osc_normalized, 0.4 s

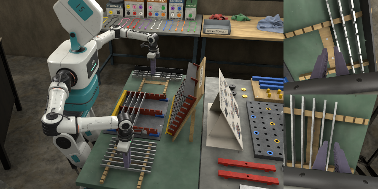R 415 -455 57, 0 0 -100, -8 -100 0, 18. L 448 427 89, 0 -1 -100, 20 98 -1, 18. Base. Camera 643 -1403 1082, -13 83 -54, 99 14 -2

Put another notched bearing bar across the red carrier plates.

[0.000, 0.000, 0.000, 0.000, 0.000, 0.000, 0.73, 0.010, 0.126, -0.106, 0.009, 0.005, 0.157, 0.73, 0.000, 0.000, 0.000]
